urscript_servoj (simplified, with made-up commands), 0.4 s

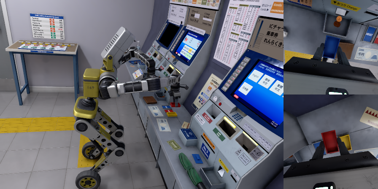R joints 109 18 -112 72 -76 73 -131, 571 -93 81, 21 1 -98, 2 -100 0, 41. L joints 116 43 -105 114 97 -82 75, 428 153 108, 21 2 -98, 9 -100 0, 41. Torso joints 238. Base. Camera 70 -1351 778, 16 88 -44, 99 -12 11
right: servoj([1.9107, 0.3149, -1.9572, 1.2589, -1.3348, 1.2784, -2.2778])
right: rq_move(159)
left: servoj([2.0266, 0.7446, -1.8308, 1.9962, 1.6892, -1.4321, 1.3094])
left: rq_move(159)
set_torso([0.238])
set_base([0.000, 0.000, 0.0000])

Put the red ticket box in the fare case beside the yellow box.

right: servoj([1.9143, 0.3859, -1.9732, 1.4860, -1.3981, 1.2148, -2.1904])
right: rq_move(165)
left: servoj([2.0273, 0.7448, -1.8306, 1.9972, 1.6889, -1.4325, 1.3104])
left: rq_move(166)
set_base([0.000, 0.000, -0.0001])
